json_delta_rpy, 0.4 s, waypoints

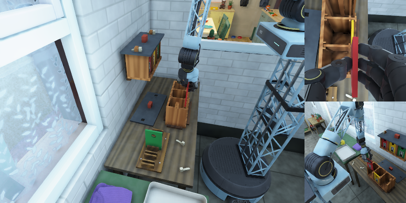R 560 90 329, -12 -46 -88, -99 16 5, 3, tips 0 -15 176, 30 11 178, 0 11 178, -30 11 178. Base. Camera 675 1053 923, 9 -79 -61, -99 -12 0

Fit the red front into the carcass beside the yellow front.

{"arm": {"position": {"x": -0.6, "y": 3.8, "z": -15.5}, "rotation": {"roll": 0.2, "pitch": 0.2, "yaw": 0.2}, "grip": 0.00, "thumb": {"thumb_x": 0.0, "thumb_y": 27.2, "thumb_z": -14.3}, "index": {"index_x": 0.0, "index_y": -14.9, "index_z": -6.8}, "middle": {"middle_x": 0.0, "middle_y": -15.0, "middle_z": -6.9}, "ring": {"ring_x": 0.0, "ring_y": -14.0, "ring_z": -6.5}}, "base": {"forward": -0.1, "left": 0.0, "turn_left": 0.0}}
